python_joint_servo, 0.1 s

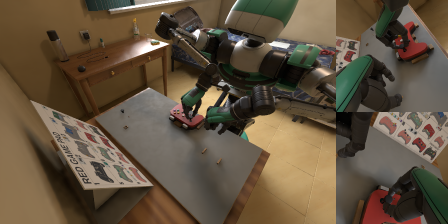R joints 139 32 -116 128 71 -80 113, 470 -64 77, 1 0 -100, 96 -28 0, 6, tips 16 32 124, 16 61 125, 7 45 63, -10 42 56, -22 42 51. L joints 104 50 -78 106 108 -67 -27, 505 73 117, 0 0 -100, -15 99 0, 17, tips 15 -25 124, 16 -70 125, 6 -44 74, -10 -41 66, -21 -40 60. Torso joints 133. Base. Camera 913 213 564, -54 -52 -67, -68 73 -2
right.servo_j([2.425, 0.563, -2.032, 2.240, 1.241, -1.391, 1.975])
right.gripper.move(0.006)
right.move_thumb(0.016, 0.032, 0.124)
right.move_index(0.016, 0.061, 0.125)
right.move_middle(0.007, 0.045, 0.063)
right.move_ring(-0.010, 0.042, 0.056)
right.move_little(-0.022, 0.042, 0.051)
left.servo_j([1.810, 0.879, -1.361, 1.851, 1.880, -1.168, -0.479])
left.gripper.move(0.017)
left.move_thumb(0.015, -0.025, 0.124)
left.move_index(0.016, -0.070, 0.125)
left.move_middle(0.006, -0.044, 0.074)
left.move_ring(-0.010, -0.041, 0.066)
left.move_little(-0.021, -0.040, 0.060)
torso.move(0.133)
base.move(0.000, 0.000, 0.000)

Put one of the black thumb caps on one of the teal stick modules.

right.servo_j([2.421, 0.559, -2.033, 2.241, 1.237, -1.391, 1.980])
right.gripper.move(0.000)
right.move_thumb(0.017, 0.043, 0.120)
right.move_index(0.017, 0.052, 0.122)
right.move_middle(0.007, 0.044, 0.063)
right.move_ring(-0.011, 0.043, 0.056)
left.move_index(0.015, -0.070, 0.125)
